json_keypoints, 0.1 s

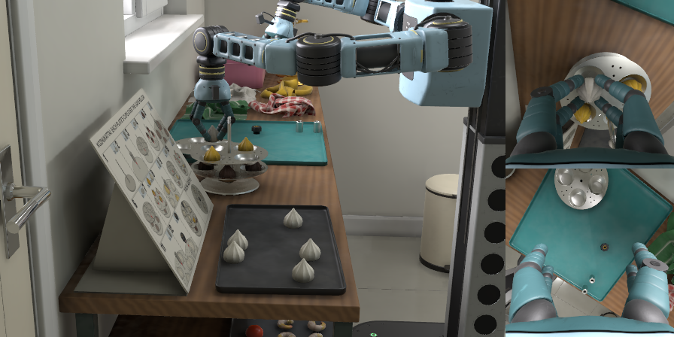R 461 -314 221, 28 20 -94, 57 -82 0, 112, tips 18 -66 131, 19 66 131, -19 66 132, -19 -66 131. L 583 96 121, 0 0 -100, -96 -28 0, 14, tips 19 15 131, 19 -16 130, -19 -16 131, -19 15 131. Base. Camera 400 1782 564, 5 -95 -30, -100 -5 1
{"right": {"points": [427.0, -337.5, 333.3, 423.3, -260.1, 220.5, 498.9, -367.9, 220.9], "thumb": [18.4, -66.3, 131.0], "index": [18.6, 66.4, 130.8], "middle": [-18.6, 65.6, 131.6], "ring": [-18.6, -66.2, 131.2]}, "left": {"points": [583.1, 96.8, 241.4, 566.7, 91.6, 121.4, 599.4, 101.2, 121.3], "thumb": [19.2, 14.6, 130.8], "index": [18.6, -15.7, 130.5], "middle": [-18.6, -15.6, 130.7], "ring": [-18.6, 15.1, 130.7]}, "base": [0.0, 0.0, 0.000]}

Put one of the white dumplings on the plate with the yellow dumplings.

{"right": {"points": [427.0, -337.3, 333.4, 423.5, -260.3, 220.5, 498.8, -367.7, 221.0], "index": [18.6, 66.3, 130.9], "middle": [-18.6, 65.0, 131.7], "ring": [-18.6, -65.7, 131.3]}, "left": {"points": [582.5, 97.3, 235.9, 572.9, 94.1, 115.9, 592.0, 99.7, 115.9], "thumb": [19.0, 11.1, 129.8], "index": [18.6, -8.7, 128.6], "middle": [-18.6, -8.7, 128.7], "ring": [-18.6, 7.7, 128.1]}, "base": [0.0, 0.2, 0.000]}
